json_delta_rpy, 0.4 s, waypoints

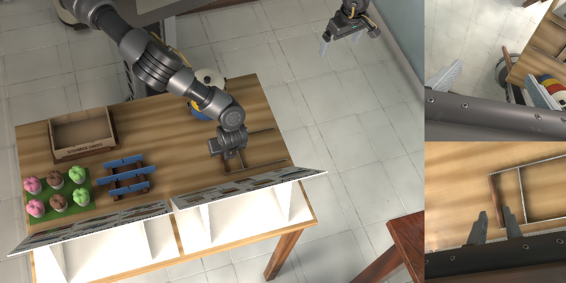R 545 -17 79, -26 5 -96, 20 98 0, 28. L 497 394 330, 0 0 -100, 0 -100 0, 110. Base. Camera 1167 -431 1475, -42 25 -87, 46 89 3

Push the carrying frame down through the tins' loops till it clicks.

{"right": {"position": {"x": -11.5, "y": 3.6, "z": -61.5}, "rotation": {"roll": -0.1, "pitch": -0.6, "yaw": -0.2}}, "left": {"position": {"x": -0.9, "y": -0.2, "z": 0.6}}}
